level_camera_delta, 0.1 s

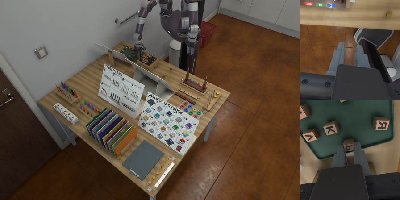R -150 1392 1737, -1 100 0, 62 1 78, 19. L 306 1151 1465, 1 100 0, -70 1 72, 23. Base. Camera 1420, -2 77 64, 100 3 0

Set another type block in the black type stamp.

R500496501500500500493 L500500500 B500500500
